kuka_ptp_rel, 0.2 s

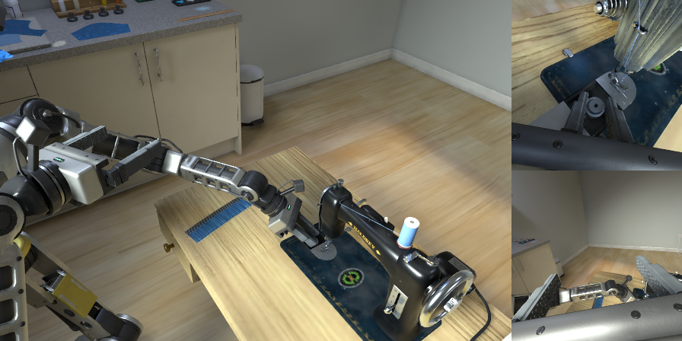R joints 64 16 -33 129 -118 64 15, 360 70 1195, 33 94 -7, 94 -32 12, 110. L joints 38 37 -34 71 -142 42 13, 659 325 769, 77 -6 -64, -8 -100 0, 26. Torso joints 335. Camera 660 -368 1537, -17 76 -63, 98 21 0

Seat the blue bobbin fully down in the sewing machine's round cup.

L: PTP_REL {A1 0.12, A2 0.21, A3 0.07, A4 0.43, A5 0.11, A6 0.43, A7 0.10}
L: GRIP(34.0)
